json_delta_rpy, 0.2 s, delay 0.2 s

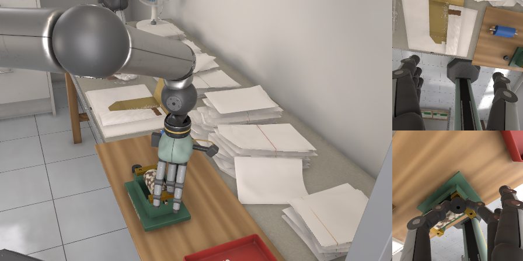R 514 -349 113, -1 0 -100, -63 -78 1, 23, tips 0 -20 144, 23 80 145, 0 20 146, -23 78 145. L 544 132 321, 0 0 -100, 0 -100 0, 126, tips 0 76 145, 23 -74 147, 0 -74 147, -23 -74 147. Base. Camera 174 -1005 726, 43 73 -53, 88 -48 6

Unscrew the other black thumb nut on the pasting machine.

{"right": {"position": {"x": -0.2, "y": -0.6, "z": 0.3}, "rotation": {"roll": 0.4, "pitch": 0.2, "yaw": 21.5}, "grip": 0.07, "thumb": {"thumb_x": 0.0, "thumb_y": -7.1, "thumb_z": 2.1}, "index": {"index_x": 0.0, "index_y": 0.1, "index_z": -1.1}, "middle": {"middle_x": 0.0, "middle_y": 11.8, "middle_z": 4.8}}}
